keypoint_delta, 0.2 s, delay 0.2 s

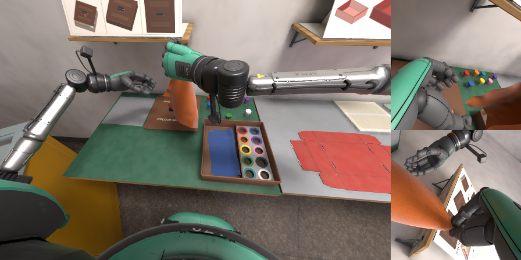R -44 166 397, -1 10 99, -100 -1 -1, 0, tips 11 43 124, 20 48 125, 3 52 126, -12 47 121, -28 49 110. L -191 304 465, 89 44 -9, -6 -9 -99, 59, tips 14 -10 125, 21 -84 126, 4 -84 126, -13 -85 121, -28 -86 109. Base. Head 8 46. Camera 560, -1 78 62, 100 1 0

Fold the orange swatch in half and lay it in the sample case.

R500500500500499499500499499t506521492i499488495m501493497r500500500 L504503499501499504501499495t501496500i500502500m500502500r500501500l500501500 B500500500 E500500
